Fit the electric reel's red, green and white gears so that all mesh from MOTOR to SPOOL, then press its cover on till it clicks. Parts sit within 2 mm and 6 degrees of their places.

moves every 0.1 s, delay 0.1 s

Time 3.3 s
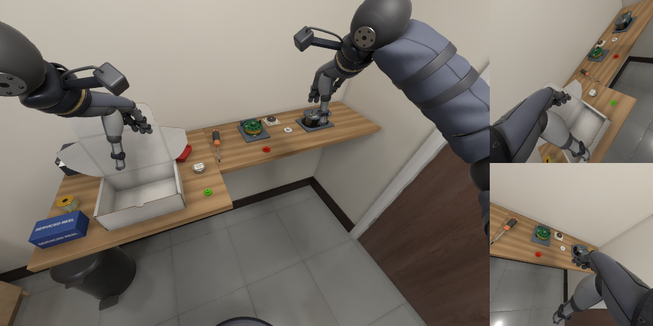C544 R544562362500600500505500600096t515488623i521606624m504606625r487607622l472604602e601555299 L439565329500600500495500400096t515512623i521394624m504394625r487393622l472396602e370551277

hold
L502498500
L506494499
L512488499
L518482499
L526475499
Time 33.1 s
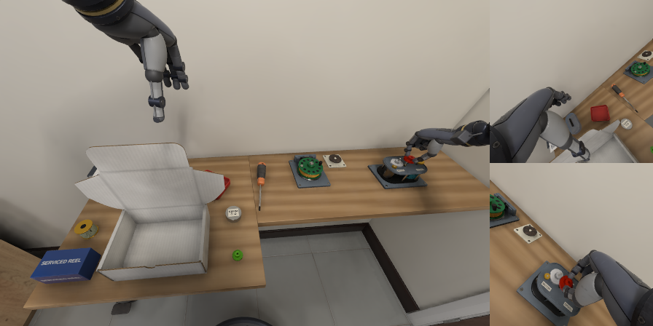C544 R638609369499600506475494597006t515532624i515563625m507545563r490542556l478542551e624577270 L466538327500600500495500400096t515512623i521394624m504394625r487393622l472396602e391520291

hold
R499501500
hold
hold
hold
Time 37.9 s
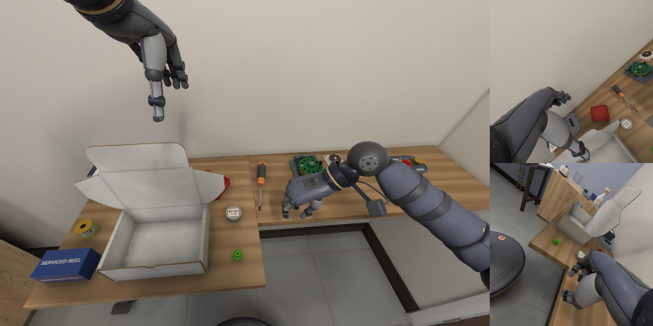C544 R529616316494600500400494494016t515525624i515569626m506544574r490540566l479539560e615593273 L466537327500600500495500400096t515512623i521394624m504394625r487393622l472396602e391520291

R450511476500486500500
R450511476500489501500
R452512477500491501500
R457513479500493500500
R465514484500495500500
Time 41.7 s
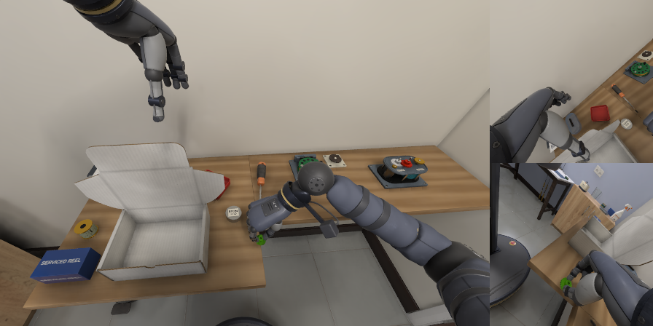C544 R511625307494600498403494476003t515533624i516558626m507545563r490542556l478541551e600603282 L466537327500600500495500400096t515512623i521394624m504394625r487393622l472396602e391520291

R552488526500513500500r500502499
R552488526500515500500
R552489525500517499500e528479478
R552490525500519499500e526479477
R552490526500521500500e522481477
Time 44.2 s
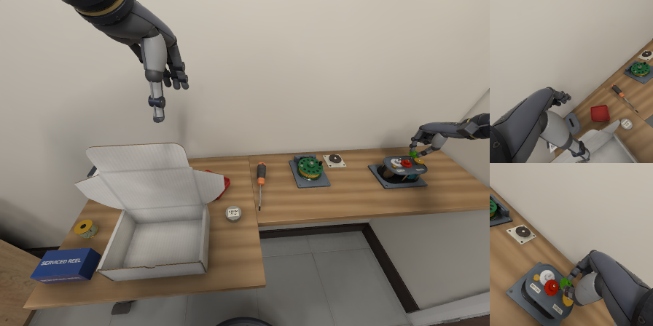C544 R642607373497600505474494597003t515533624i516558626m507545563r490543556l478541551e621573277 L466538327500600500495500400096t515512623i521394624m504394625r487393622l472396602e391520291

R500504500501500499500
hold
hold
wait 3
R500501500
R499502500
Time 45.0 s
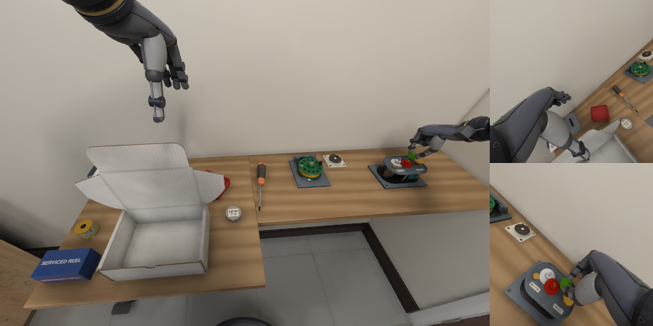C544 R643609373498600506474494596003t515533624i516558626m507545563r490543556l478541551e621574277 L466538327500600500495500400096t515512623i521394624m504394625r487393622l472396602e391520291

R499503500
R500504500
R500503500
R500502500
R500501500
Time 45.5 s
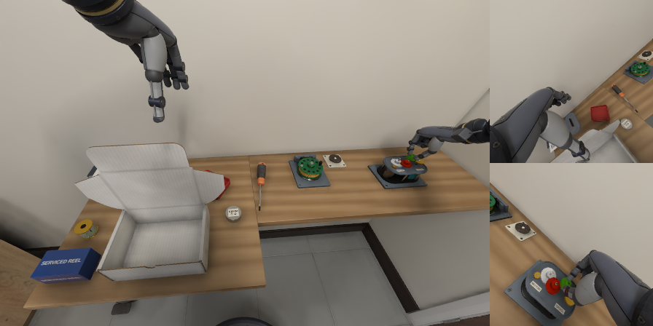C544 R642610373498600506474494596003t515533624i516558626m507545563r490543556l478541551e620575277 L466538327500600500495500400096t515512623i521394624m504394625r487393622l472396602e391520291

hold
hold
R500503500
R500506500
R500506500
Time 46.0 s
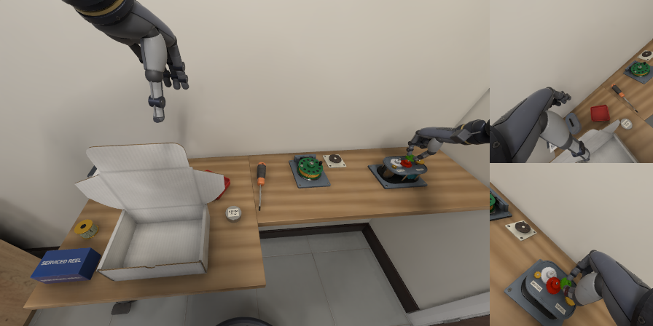C544 R643611373498600506474494596003t515533624i516558626m507545563r490543556l478541551e620575277 L466538327500600500495500400096t515512623i521394624m504394625r487393622l472396602e391520291

R500504500
R500502500
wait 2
Rt500504499i501495499
Rt501500500i500499500
Rt500498500i500502500
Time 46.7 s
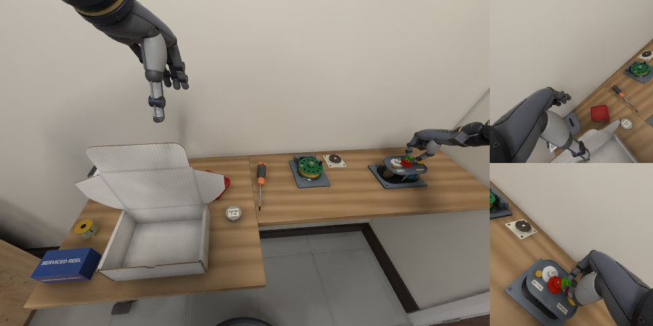C544 R643613373498600506474494596003t515533624i516558626m507545563r490543556l478541551e620576277 L466538327500600500495500400096t515512623i521394624m504394625r487393622l472396602e391520291

Rt500497500i500503500
Rt500497500i500503500
hold
Ri499502500
hold
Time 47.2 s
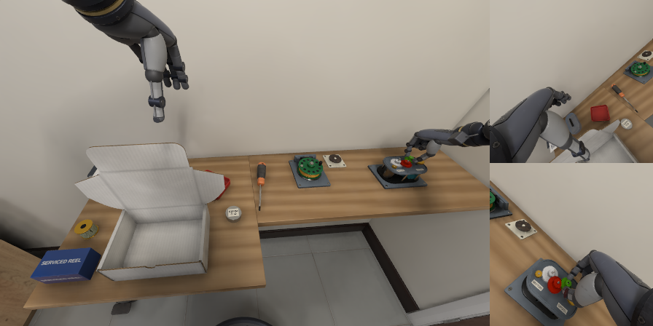C544 R643613373498600506474494596008t515530624i516561626m507545563r490543556l478541551e620576277 L466538327500600500495500400096t515512623i521394624m504394625r487393622l472396602e391520291

Rt500498500
hold
hold
hold
R500495500
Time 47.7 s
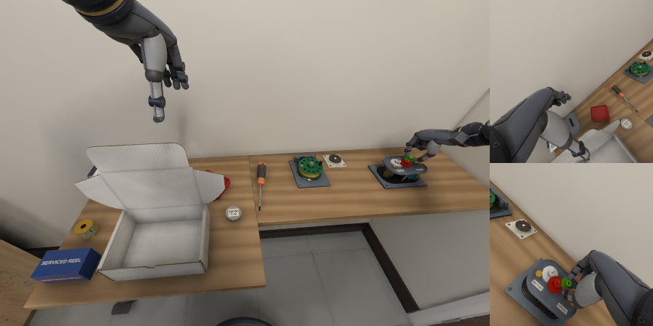C544 R643613373498600506474494596010t515528624i515562626m507545563r490543556l478541551e620576277 L466538327500600500495500400096t515512623i521394624m504394625r487393622l472396602e391520291

R498490500
R491485499t500502500i500502500m500500502r500499502l500499501e505496494
R482483498m500497504r500496504l501497503e508496490
R472480497m500499504r500499505l501498505
R463479496m500499507r500499503
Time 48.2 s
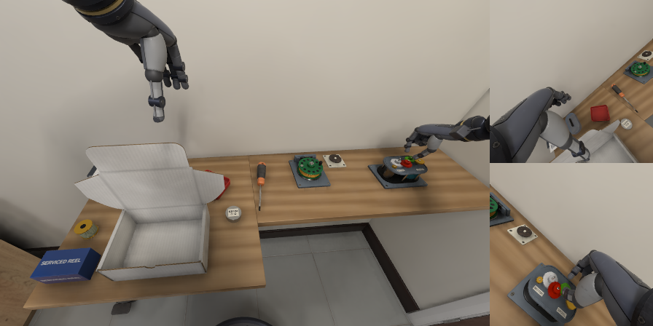C544 R638607373499600506474494596009t515529624i515563626m507544565r490542558l478540552e622574274 L466538327500600500495500400096t515512623i521394624m504394625r487393622l472396602e391520291

R456478495r500501504
R451476495m500501504r500501503l500500502
R449476495m500500502r500500503
R449477495m499500502l500500502
R449477495
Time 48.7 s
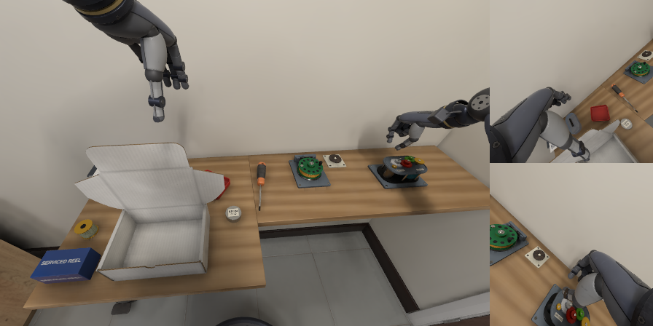C544 R617596371499600506475494596009t515530624i515564626m507544572r490542563l478539557e625574270 L466538327500600500495500400096t515512623i521394624m504394625r487393622l472396602e391520291

R448477495m500500502r500499501l501500502
R448476495r500499501
R449477495r500499501
R449477495r500500501e488491521
R449478495
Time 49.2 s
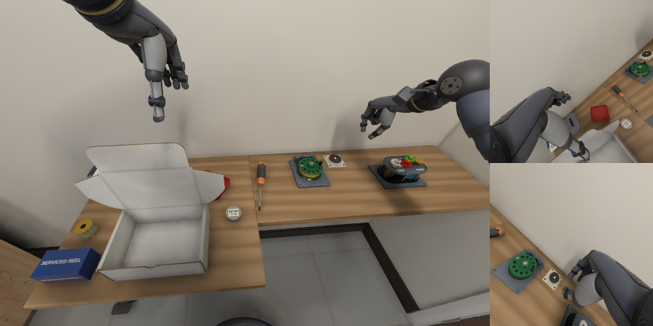C544 R586582367499600506475494597008t515530624i515564626m506543574r490540565l479539560e621573277 L466538327500600500495500400096t515512623i521394624m504394625r487393622l472396602e391520291

R450478495
R451479495
R456481496
R462484496
R469487497
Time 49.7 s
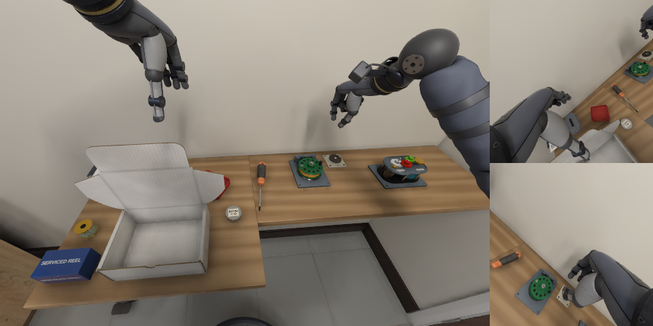C544 R561572365499600506474494596008t515530624i515564626m507543574r490540566l479539560e612568289 L466538327500600500495500400096t515512623i521394624m504394625r487393622l472396602e391520291

R475490497
R483493498
R489495499
hold
R499499500
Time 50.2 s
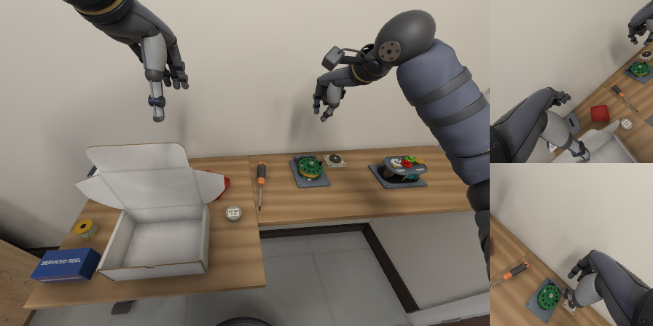C544 R548566363499600506475494596008t515530624i515564626m507543574r490540566l479539560e605565296 L466538327500600500495500400096t515512623i521394624m504394625r487393622l472396602e391520291

hold
hold
B500500503
B500500511
B500500524
R498500500 B500500537
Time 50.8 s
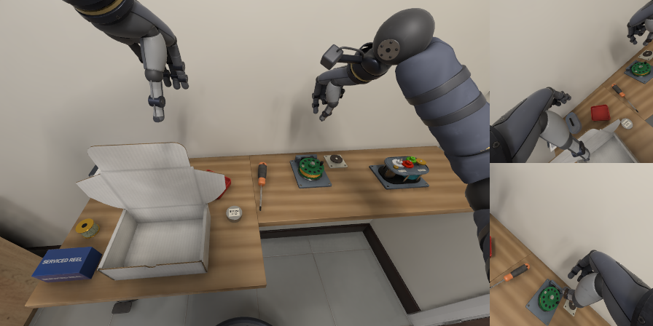C544 R547565364498600506474494596008t515530624i515564626m507543574r490540566l479539560e605565296 L466538327500600500495500400096t515512623i521394624m504394625r487393622l472396602e390520291

L497500500 B500500548
B500500557
R498499500 B500500564
B500500570
B500500574
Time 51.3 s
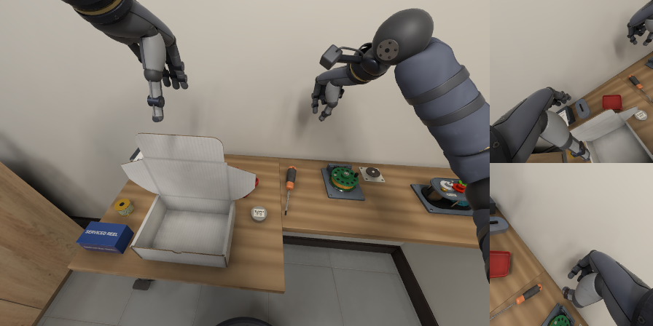C544 R546566364498600506474494596008t515530624i515564626m507543574r490540566l479539560e602565299 L466538327500600500495500400096t515512623i521394624m504394625r487393622l472396602e389520288

L499500499 B500500576
B500500576
B500500573
B500500568
B500500562
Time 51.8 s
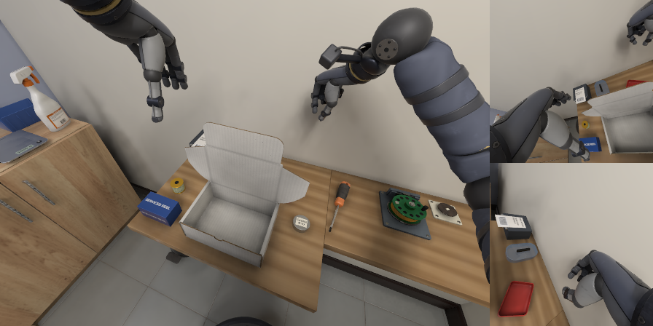C544 R546565364498600506474494596008t515530624i515564626m507543574r490540566l479539560e605565296 L466538327500600500495500400096t515512623i521394624m504394625r487393622l472396602e391520291

B500500554
B500500543
R501500499 B500500532
R502500499 L502500500 B500500520
hold
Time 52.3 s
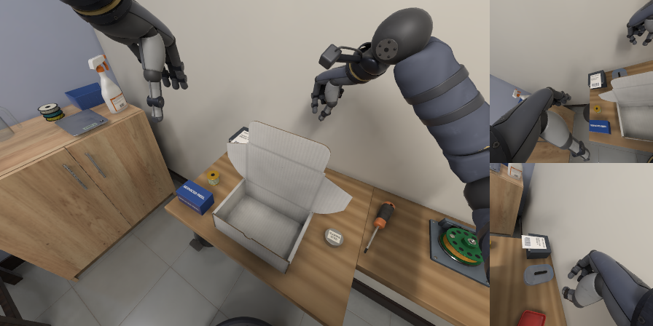C544 R546565364499600506474494596008t515530624i515564626m507543574r490540566l479539560e605565296 L466538327500600500495500400096t515512623i521394624m504394625r487393622l472396602e391520291

R503500500 L503499500
L502499500
hold
R499500499
hold
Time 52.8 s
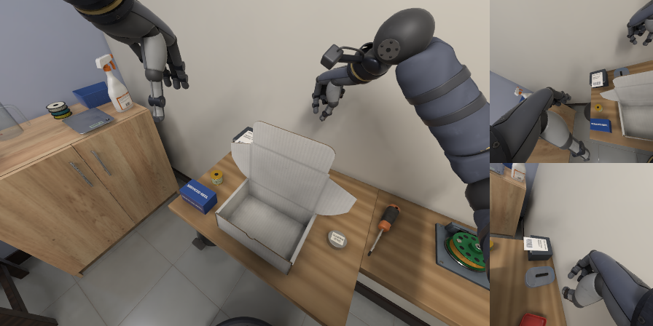C544 R547565364498600506474494596008t515530624i515564626m507543574r490540566l479539560e605565296 L466537327500600500495500400096t515512623i521394624m504394625r487393622l472396602e391520291

hold
hold
R498503504500498500500t500495500i500504499
R495506508500495500500
R491512514500490500500
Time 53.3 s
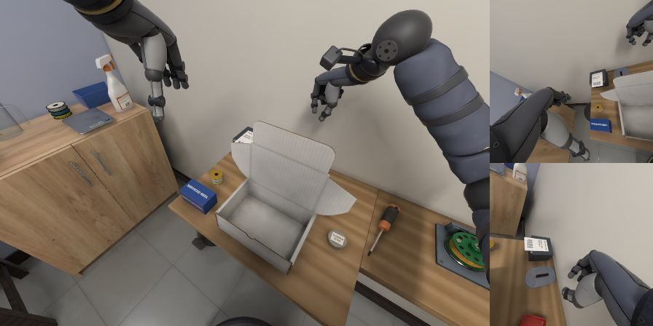C544 R546566365498600506472494596012t515528624i515566625m507543574r490540566l479539560e604566296 L466537327500600500495500400096t515512623i521394624m504394625r487393622l472396602e391520292

R489519519500486500500
R486528524500481500500
R485535527500477500500
R484543527500476500500
R485550524501476500500
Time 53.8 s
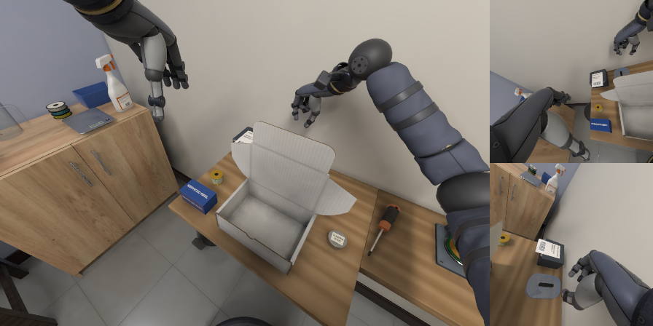C544 R540578375497600505446494584015t515525624i515568625m507543574r490540566l479539560e598571299 L466537327500600500495500400096t515512623i521394624m504394625r487393622l472396602e391520291

R489554519501479500500
R493556513501483501500
R496554507500488501500
R499550503500493500500
R500540501501497500500
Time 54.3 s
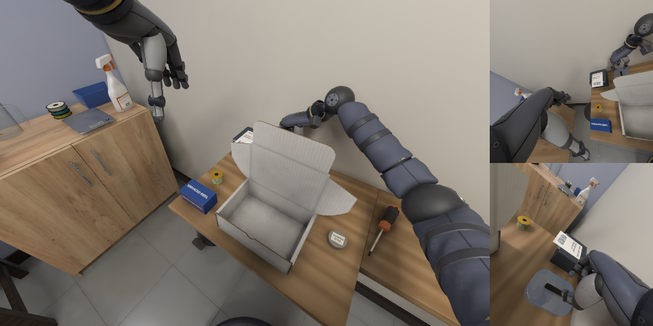C544 R534610384495600503419494559015t515525624i515568625m507543574r490540566l479539560e589582301 L466537327500600500495500400096t515512623i521394624m504394625r487393622l472396602e391520291

R500531499
R500522499
R500515500
R500508500
R500504500
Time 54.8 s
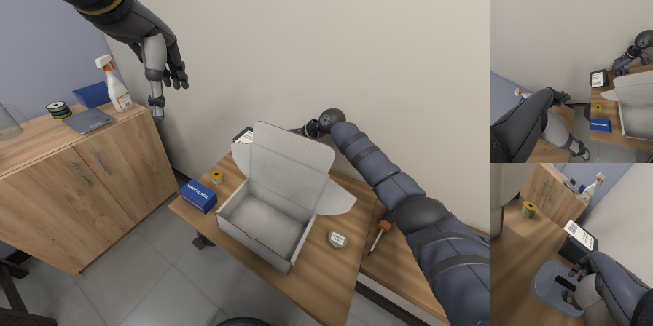C544 R534624384495600504418494558015t515525624i515568625m507543574r490540566l479539560e587589299 L466537327500600500495500400096t515512623i521394624m504394625r487393622l472396602e391520291

hold
R500501500
hold
Rt500500501
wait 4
Rt500505500i500497501
R500501501
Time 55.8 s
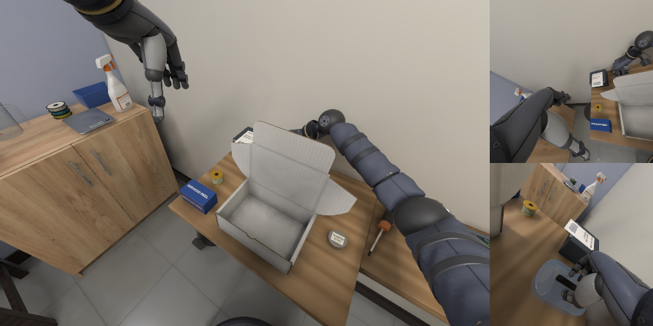C544 R534624384495600504418494558014t515527625i515568625m507543574r490540566l479539560e587590299 L466537327500600500495500400096t515512623i521394624m504394625r487393622l472396602e391520292

Rt500506500i500496500
Rt499506500i500494500
Rt499507500i500494500
Rt499507499i500494500
Rt500508499i501494500
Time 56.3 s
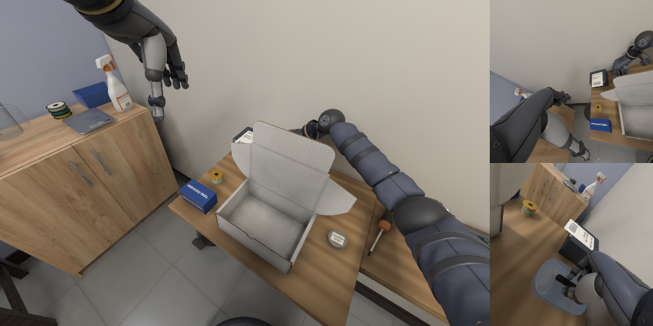C544 R534624385495600504419494558003t515533625i516560626m507543574r490540566l479539560e587589299 L466537327500600500495500400096t515512623i521394624m504394625r487393622l472396602e391520292

Rt500507499i500498499
Rt501505498i501495498m500500499r500500499l500500499
Rt501506498i501494498m500500497r500500497l500500498
Ri501493498l500500497
Rm500500497r500500497
R500501500m500500497r500500497l501500498
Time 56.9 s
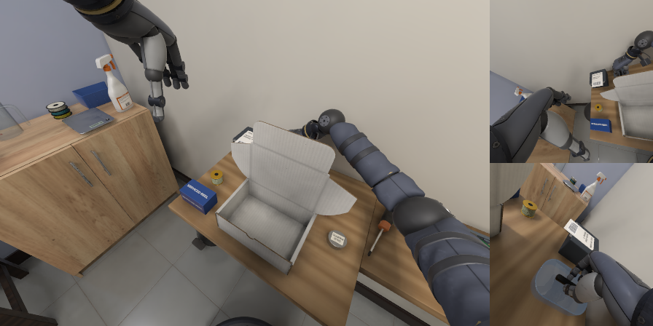C544 R534624385495600504419494558001t515535625i516559626m507544572r490540564l479539558e587590299 L466537327500600500495500400096t515512623i521394624m504394625r487393622l472396602e391520291

hold
R500500500m500500497r500501498l500501498
R501496499
R504492497
R512486492500501500500e516494494
R520484485500502500500
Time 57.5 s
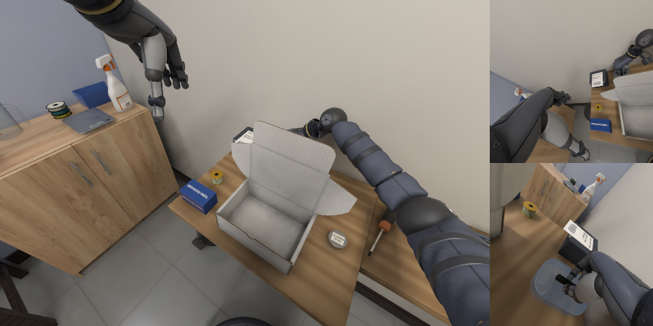C544 R536622383495600504419494558001t515535625i516558626m507544568r490541560l479540555e588589299 L466538327500600500495500400096t515512623i521394624m504394625r487393622l472396602e391520291

R530483478500503500500
R537483473500504500500
R542483469500505500500
R544484466499506500500
R546484465499508500500
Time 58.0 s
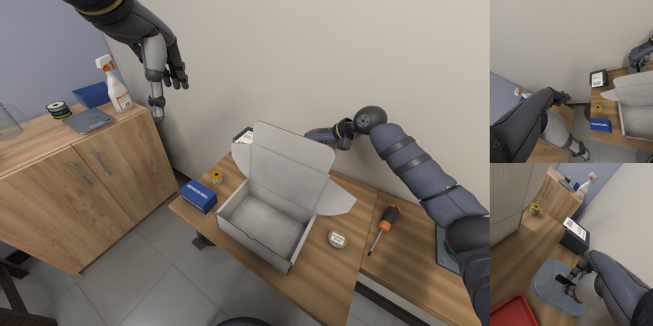C544 R552614372496600505422494563001t515535625i516558626m507544568r490541560l479540555e606588287 L466538327500600500495500400096t515512623i521394624m504394625r487393622l472396602e391520291

R546485465500509500500
R546486465500509501500
R547487465499510501500
R547488465499512500500
R546488465499513500500e527469449
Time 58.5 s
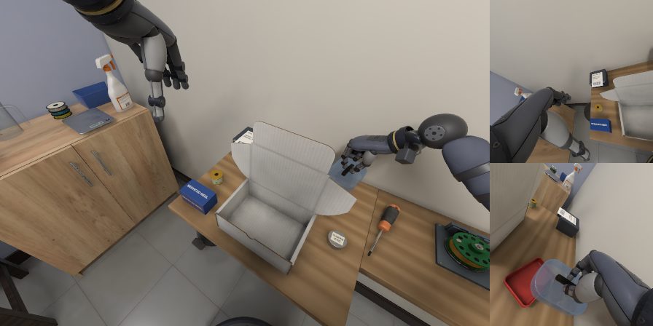C544 R580605351496600505436493577001t515535625i516558626m507544568r490541560l479540555e625582263 L466538327500600500495500400096t515512623i521394624m504394625r487393622l472396602e391520291

R546488464499514500500e524459445
R546488463500515500500
R546489463500516500500
R546489464499517500500
R546490463499518500500
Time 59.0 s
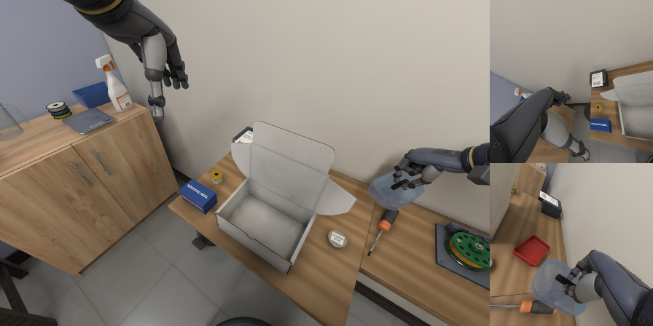C544 R603600333497600506458493590001t515535625i516558626m507544568r490541560l479540555e637557233 L466537327500600500495500400096t515512623i521394624m504394625r487393622l472396602e391520291

R546490463500519500500e484441456
R546490463500520499500e481457460
R546491462500520499500e480467464
R546492461499519500500e480474468
R545492462499518500500
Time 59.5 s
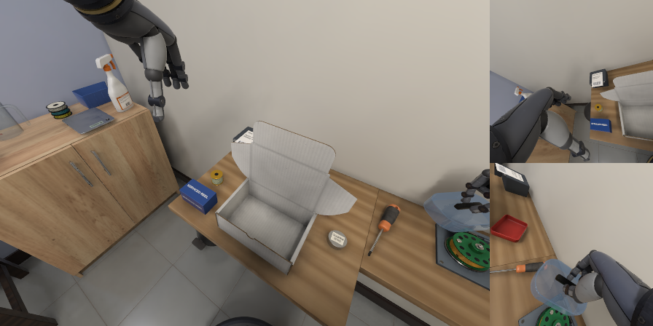C544 R631594310500600507496493600001t515535625i516558626m507544568r490541560l479540555e629527209 L466537327500600500495500400096t515512623i521394624m504394625r487393622l472396602e391520291

R545493462499517500500
R545493462500517500500
R545494461500515500500
R545495461499514499500
R544496461499513499500
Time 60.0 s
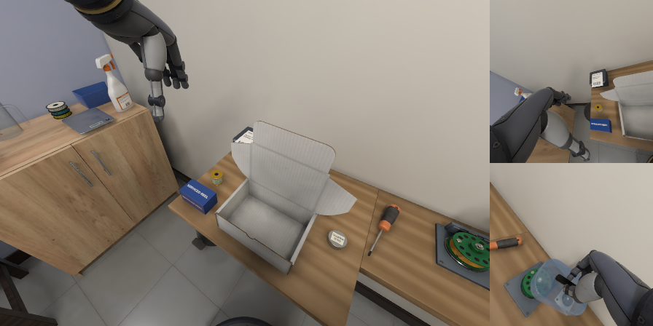C544 R653591291501600506525494597001t515535625i516558626m507544568r490541560l479540555e620521194 L466537327500600500495500400096t515512623i521394624m504394625r487393622l472396602e391520291

R544496460499512500500
R544497460500511500500
R544498460500510499500e498509490
R544500460499508499500e501510494
R544502461499507500500e504515496
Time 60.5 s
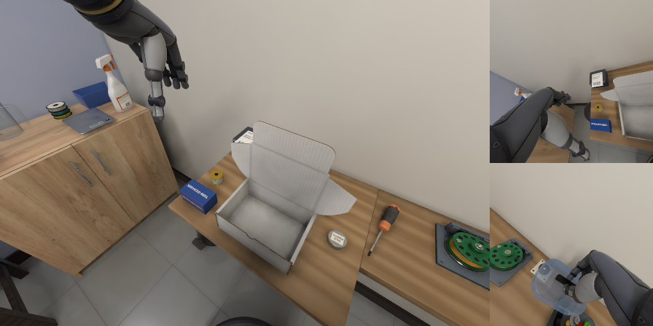C544 R680589267503600506547494588001t515535625i516558626m507544568r490541560l479540555e617526186 L466537327500600500495500400096t515512623i521394624m504394625r487393622l472396602e391520291

R543506462500507500500e506519498
R542509462500506499500e508520501
R536514466500504499500e509520503
R528519474500503500500
R517524485499502500500
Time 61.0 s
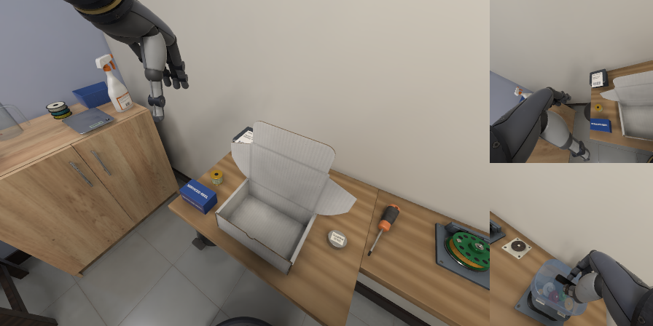C544 R702595247503600505556494583001t515535625i516558626m507544568r490541560l479540555e620536186 L466537327500600500495500400096t515512623i521394624m504394625r487393622l472396602e391520292

R508525493
R502520498500501499500
R500514499500501499500
R499509500
R500504501
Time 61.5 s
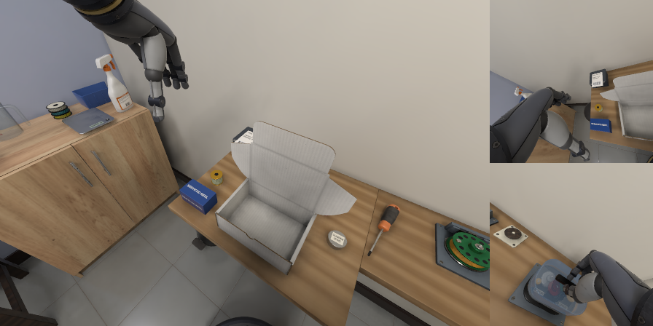C544 R706605244503600505557494582001t515535625i516558626m507544568r490541560l479540555e623543187 L466537327500600500495500400096t515512623i521394624m504394625r487393622l472396602e391520291

hold
R500500500
hold
hold
hold
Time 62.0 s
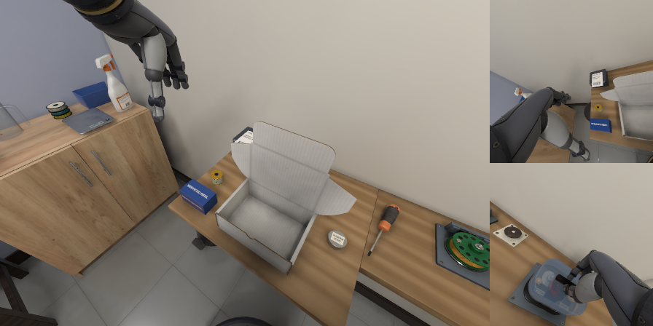C544 R706607244504600505557494582001t515535625i516558626m507544568r490541560l479540555e623543187 L466537327500600500495500400096t515512623i521394624m504394625r487393622l472396602e391520291

hold
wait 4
R499501500
R499502501
R499503501
R499504501
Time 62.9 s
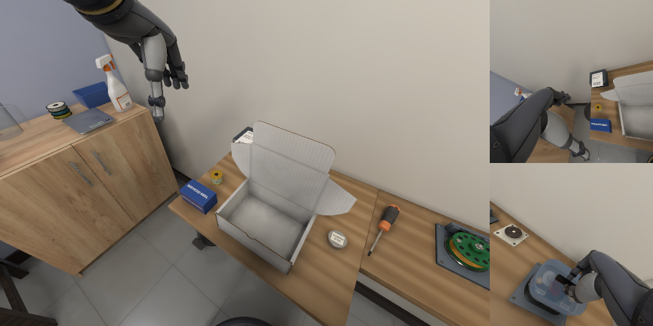C544 R706607245504600505557494582001t515535625i516558626m507544568r490541560l479540555e623544187 L466537327500600500495500400096t515512623i521394624m504394625r487393622l472396602e391520291

R500503500
R500502500
hold
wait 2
R500505500
R500509500
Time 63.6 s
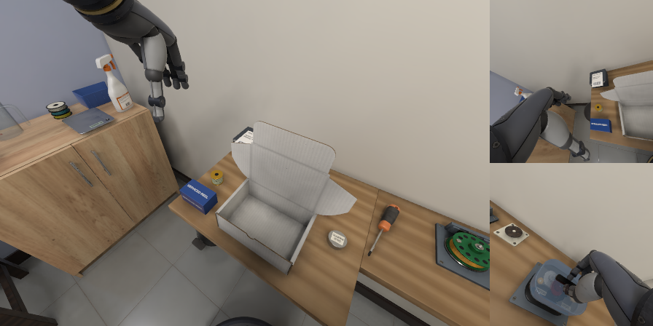C544 R706608245504600505557494582001t515535625i516558626m507544568r490541560l479540555e623544187 L466538327500600500495500400096t515512623i521394624m504394625r487393622l472396602e391520291

R500512500
R501516500
R501518500
R501519500
R502520501
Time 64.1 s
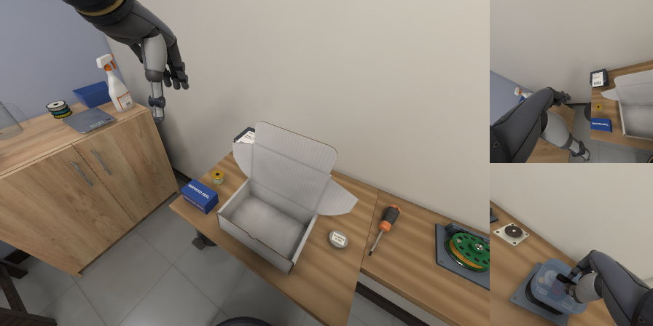C544 R707609245504600506558493581000t514538624i515561626m507544568r490541560l479540555e625545188 L467538327501600500495500400096t515512623i521394624m504394625r487393622l472396602e392520292

hold
hold
R502514501t501505498i502490497
R502508501t501510497i502486496m500500499r499501499l500501499
R502503501t502512496i503484495m500500497r499501498l500501498
R501499501r500501497
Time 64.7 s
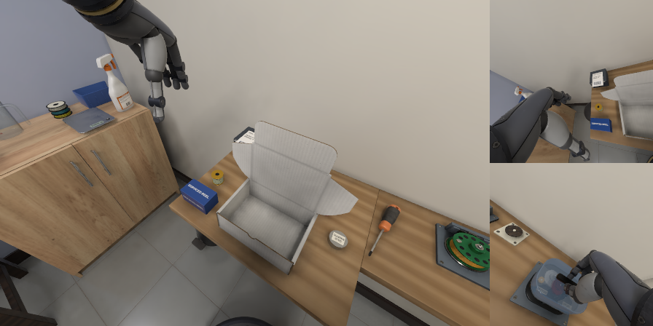C544 R706609245504600505558494582000t515537624i516560626m507544567r490541560l478540554e624545187 L467538327500600500495500400096t515512623i521394624m504394625r487393622l472396602e392520292

R500497500m500500497l500501498
R499496500i501487496m500501498r500501498l500501498
hold
hold
hold
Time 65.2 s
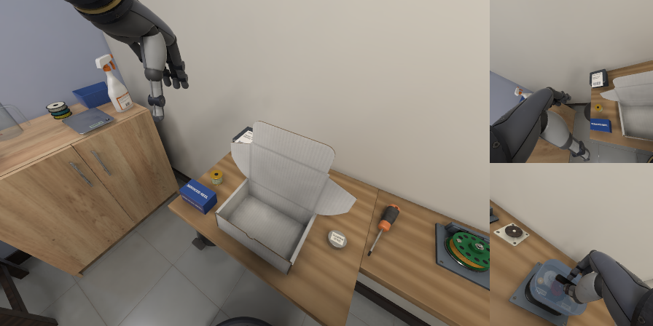C544 R705608245504600505557494582000t515536624i516558626m507545563r490543556l478542551e623544187 L466537327500600500495500400096t515512623i521394624m504394625r487393622l472396602e390520291

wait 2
Rt500507498i501494498
R500498499t500501500i500501500
R500499499t500499500i500502500
Rt500498500i500502500
R500496499t500496500i499503500
R501491499t500492500i499507500m500500502r500499502l500499501
R504485495t500489500i499511500m500499505r500499504l501498505
